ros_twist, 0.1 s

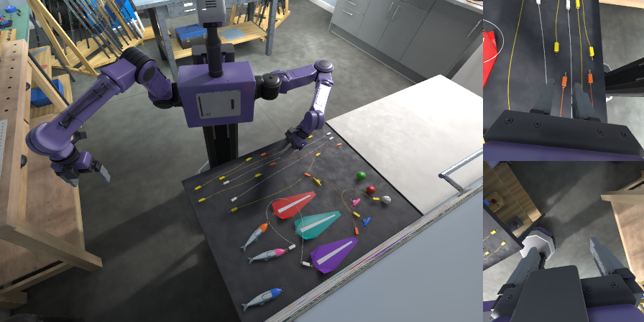R 488 -468 274, 0 0 -100, 0 -100 0, 94. L 329 269 96, 11 -58 -81, -98 -20 0, 34. Base. Camera 957 -20 934, -58 9 -81, 14 99 1

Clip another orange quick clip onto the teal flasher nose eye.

right_twist: {linear: {x: 0.000, y: 0.000, z: 0.000}, angular: {x: 0.00, y: 0.00, z: 0.00}}
right_gripper: {position: 0.094}
left_twist: {linear: {x: -0.012, y: -0.004, z: -0.080}, angular: {x: 0.00, y: 0.00, z: 0.00}}
left_gripper: {position: 0.034}
cmd_vel: {linear: {x: 0.000, y: 0.000}, angular: {z: 0.00}}
